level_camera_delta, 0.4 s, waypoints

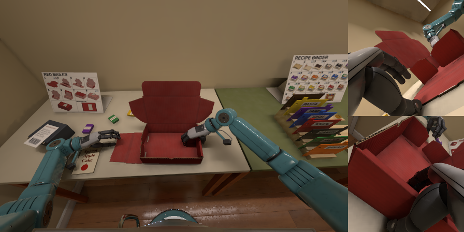R 96 549 310, -3 100 0, -100 -3 5, 59, tips 15 10 124, 21 87 125, 4 83 125. L -291 531 314, 74 62 28, -58 79 -21, 43, tips 14 -18 124, 21 -76 125, 4 -77 125. Base. Head 0 48. Camera 565, 0 74 67, 100 0 0

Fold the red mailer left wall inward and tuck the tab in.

R502510499499500497496t500502500i500496500m500499500 L504496500500500497507t503507501i500500500m500500500 B500500500 E499500
